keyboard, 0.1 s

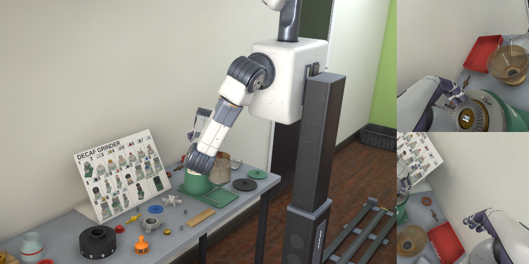R 200 566 1971, 0 100 0, -99 0 16, 96, tips 15 -12 123, 21 106 124, 4 106 125, -13 107 122, -28 104 102. L 27 754 1759, 0 100 0, 26 0 -96, 57, tips 15 -10 125, 24 -81 125, 7 -82 125, -10 -42 56, -22 -41 51. Base. Camera 961, 1 36 93, 100 -3 0

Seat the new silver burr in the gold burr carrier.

L> f1 x14
